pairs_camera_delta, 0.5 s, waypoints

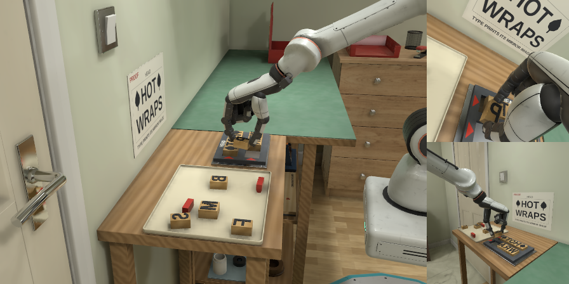R 80 -13 1165, -6 90 43, -92 -21 33, 22, tips 21 36 176, 21 95 178, 9 64 89, -14 61 79, -31 59 72. Base. Camera 1320, -1 -92 -39

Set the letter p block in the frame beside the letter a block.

position x=+28 y=-7 z=+27 rotation rx=+0.2 ry=-10.0 rz=-3.3 grip=-15 thumb thumb_x=+1 thumb_y=+8 thumb_z=-2 index index_x=+1 index_y=-8 index_z=-2 middle middle_x=+0 middle_y=+0 middle_z=+0 ring ring_x=+0 ring_y=+0 ring_z=+0 little little_x=+1 little_y=+0 little_z=+1 | base forward=+0 left=+0 turn_left=+0.0
